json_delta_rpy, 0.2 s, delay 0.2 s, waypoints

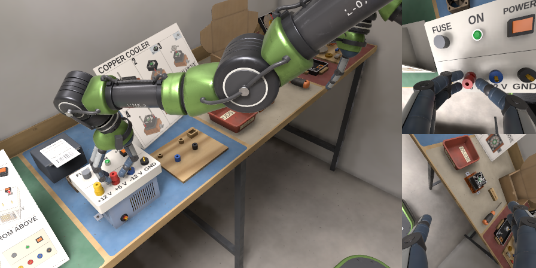R 491 -79 217, 57 14 -81, 80 -30 51, 126, tips 0 -75 146, 12 74 147, -12 74 147. L 536 612 143, 2 23 -97, -8 -97 -23, 20, tips 0 20 145, 12 -18 146, -12 -18 146. Base. Camera -64 722 703, 66 -41 -63, -57 -82 -7

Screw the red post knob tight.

{"right": {"position": {"x": -0.2, "y": -0.3, "z": 0.1}, "rotation": {"roll": -0.1, "pitch": 0.1, "yaw": -0.1}, "index": {"index_x": 0.0, "index_y": -0.1, "index_z": 0.0}, "middle": {"middle_x": 0.0, "middle_y": -0.1, "middle_z": 0.0}}, "left": {"position": {"x": 1.8, "y": -0.3, "z": -0.5}, "rotation": {"roll": -0.5, "pitch": 0.1, "yaw": 57.5}, "thumb": {"thumb_x": 0.0, "thumb_y": 0.1, "thumb_z": 0.0}, "index": {"index_x": 0.0, "index_y": 0.3, "index_z": -0.1}, "middle": {"middle_x": 0.0, "middle_y": -0.1, "middle_z": -0.1}}, "base": {"forward": 0.2, "left": 0.0, "turn_left": 0.0}}
